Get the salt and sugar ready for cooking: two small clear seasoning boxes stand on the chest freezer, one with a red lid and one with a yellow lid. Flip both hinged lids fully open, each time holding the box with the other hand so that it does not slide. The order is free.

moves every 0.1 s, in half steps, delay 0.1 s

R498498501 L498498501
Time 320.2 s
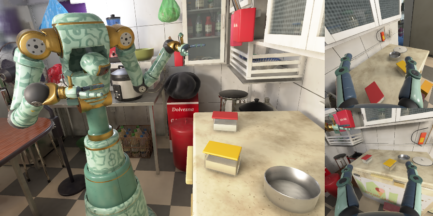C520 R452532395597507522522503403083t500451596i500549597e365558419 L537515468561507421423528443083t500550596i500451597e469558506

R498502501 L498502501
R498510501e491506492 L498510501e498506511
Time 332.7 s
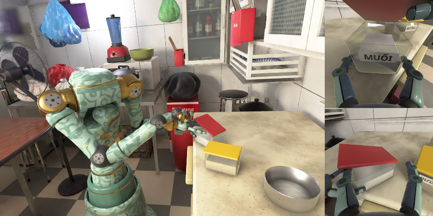C520 R534584426596526511511500401083t500450596i500549597e437598408 L537603445555522419417500444074t500542597i500457596e459615501

R531436441500510500500e534434450
R537450430500512500500e532438464
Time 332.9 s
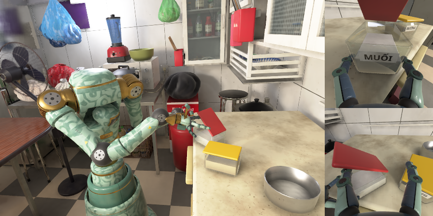C520 R538577420596526507507500400083t500450596i500549597e440591402 L537602445555522419417500444074t500542597i500457597e459615501

R541468427500512500500e525440468
R539486430500512500500e521446476
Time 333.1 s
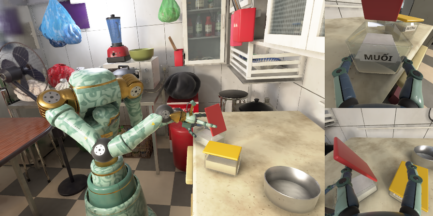C520 R544573410597526502502500400083t500450596i500549597e443585399 L537603445555522419417500444074t500542597i500457597e459615501

R530500439500510500500
R521508455499508498500
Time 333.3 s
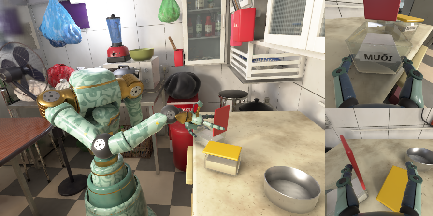C520 R547574404597526498498500400083t500450596i500549597e445581398 L537603445555522419417500444074t500542597i500457597e459615501

R514508472
R507504485500502500500
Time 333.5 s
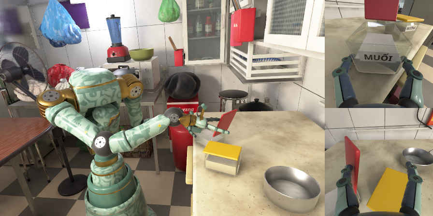C520 R548574401597525497497500400083t500449596i500549597e446579398 L537603445555522419417500444074t500542597i500457597e459615501

R502502493
Rt500503501 Lt500463496i500562476
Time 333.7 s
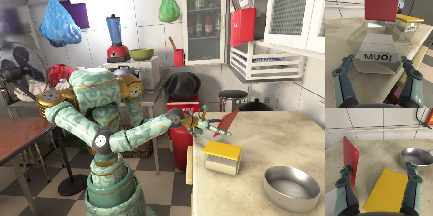C520 R549575401597526497497500400083t500447595i500549597e446579398 L537602445555522419417500444074t500542597i500457597e459615501

Rt500504502
Rt500505502
R491498499t500506503 L498498501
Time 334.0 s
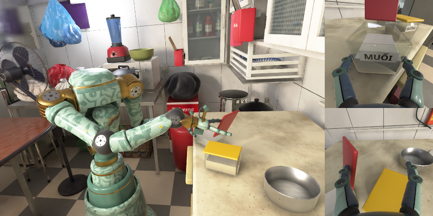C520 R549575401597526497497500400083t500447595i500549597e446579398 L537602445555522419417500444074t500542597i500457597e459615500

R456496500t500507503 L499488504495498498500
R416492501 L503476509492494494500
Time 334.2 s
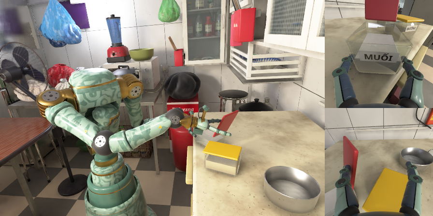C520 R543575401596526497497500400083t500452597i500549597e443582396 L538601445556520419418500443074t500542597i500457597e459615500

R395490508t500502501e431556460 L512474517494486494500
R394494517t500498499 L522480526494480496500
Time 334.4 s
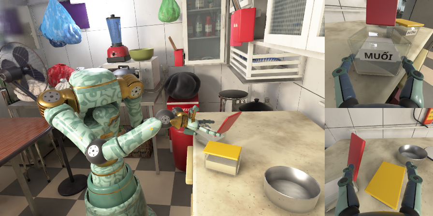C520 R532574401597526497497500400083t500453598i500549597e436588392 L540599447561517423421500438074t500542597i500457597e458616500

R399498526500498500500t500497499 L531488536497472497500
R408498529500496500500 L536492543497468499500
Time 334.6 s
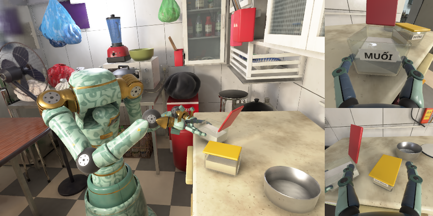C520 R521574404597526498498500400083t500451597i500549597e429593390 L544598451569516430429500430074t500542597i500457597e458616498

R443498519 L539492546500466500500
R477498508 L539496546500466500500
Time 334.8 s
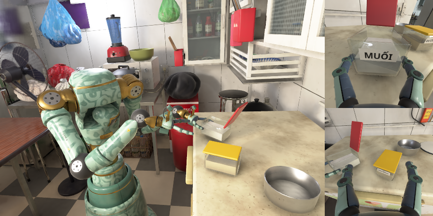C520 R517574406597526498498500400083t500450597i500549597e425596389 L548597457577516439438500422074t500542597i500457597e459617495

L538500544500466500500
L536502543500466500500
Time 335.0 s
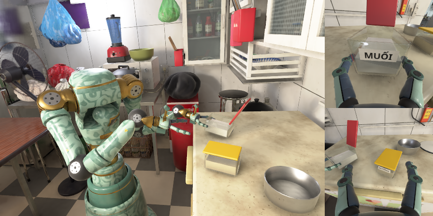C520 R516574406597526498498500400083t500450597i500549597e424596389 L552598460583516446446500416074t500542597i500457597e460618492

L535504541500468500500
L532506538501470502500
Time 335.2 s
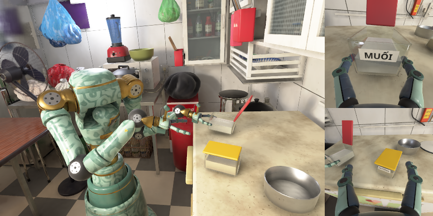C520 R516574406597526498498500400083t500450597i500549597e424596389 L556598465589517457456500410074t500542597i500457597e461619488

L522510528501478504500
L513514519502486506500e507502472
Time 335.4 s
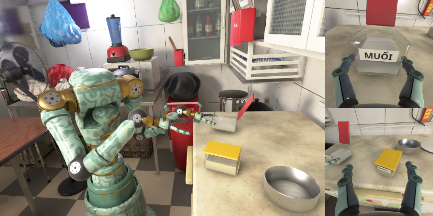C520 R516574406597526498498500400083t500450597i500549597e425596389 L559600469592519466465500406074t500542597i500457597e462619485

L506516511502492506500
L501514504502496506500t500472500i500552488
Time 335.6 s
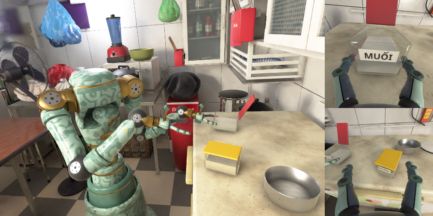C520 R516574406597526498498500400083t500450597i500549597e424596389 L560602470592521468468499405074t500542597i500457597e463619483

L498508501t500490502i500519502
Lt500501500i500499500
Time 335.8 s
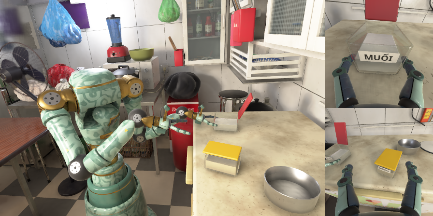C520 R516574406597526498498500400083t500450597i500549597e424596389 L560603470592522469468500405075t500543597i500457597e463619482

Lt500503500i500497500
Lt500504500i500495500
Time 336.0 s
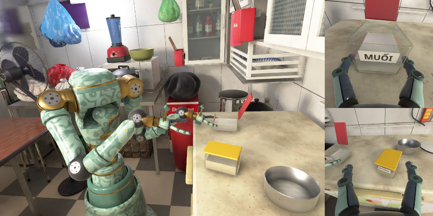C520 R516574406597526498498500400083t500450597i500549597e424596389 L560603470592522469468500405079t500545597i500455596e463619482

Lt500514494i500486495
L498498501t500515492i500488495
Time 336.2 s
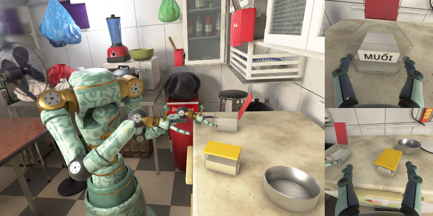C520 R516574406597526498498500400083t500450597i500549597e425596389 L560603470592522469468499405083t500550596i500450596e463619482

Lt500509495i500492496
Lt500502499i500498498
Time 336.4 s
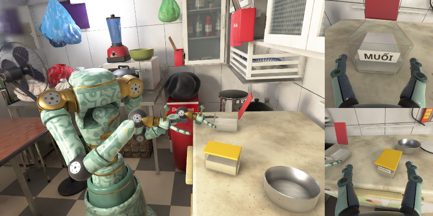C520 R517574406597526498498500400083t500450597i500549597e425596389 L560603470592522469468499405083t500559590i500443592e463619482

hold
hold
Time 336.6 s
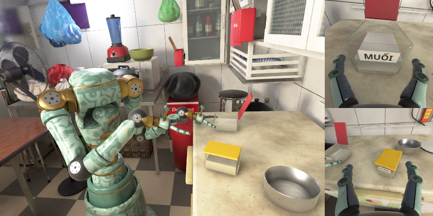C520 R516574406597526498498500400083t500450597i500549597e425596389 L560603470592522469468499405083t500558591i500443591e463619482

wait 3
Rt500499499i500502499
Rt500492496i500508496
Rt500484490i500517490
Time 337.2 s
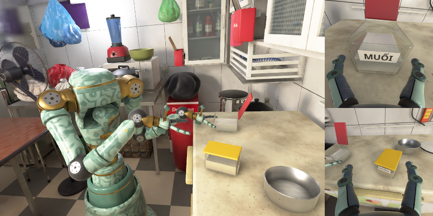C520 R516574406597526498498500400083t500448596i500551596e425596389 L560603470592522469468499405083t500558591i500443591e463619482

Rt500480485i500521485
Rt500484486i500517486
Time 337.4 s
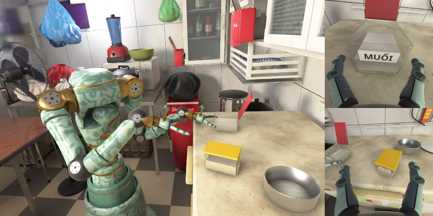C520 R516574406597526498498500400083t500439590i500560591e425596389 L560603470592522469468499405083t500558591i500443591e463619482

hold
hold
